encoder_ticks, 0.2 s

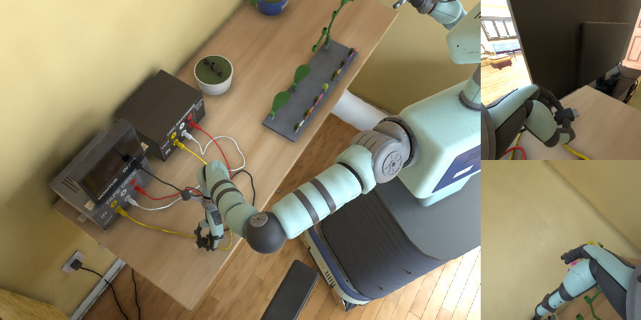R joints 23 40 -7 120 -101 27 -132, 489 -126 325, 7 99 12, 98 -9 19, 81, tips 13 -10 103, 18 89 104, 3 90 105. L joints -28 82 1 98 108 -135 -99, 116 663 40, -15 62 -77, 97 23 -1, 10, tips 15 -22 92, 15 -51 94, 5 -38 53. Torso joints 243. Base. Camera -211 701 1182, 41 -20 -89, -44 -90 0
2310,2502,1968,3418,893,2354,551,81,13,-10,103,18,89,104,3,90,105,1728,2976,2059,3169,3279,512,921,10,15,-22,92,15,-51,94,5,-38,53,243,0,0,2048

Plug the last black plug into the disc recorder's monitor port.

2310,2502,1968,3417,894,2354,550,81,13,-10,103,18,89,104,3,90,105,1726,2991,2057,3198,3291,512,936,0,14,-26,89,17,-41,89,5,-38,53,243,0,0,2048
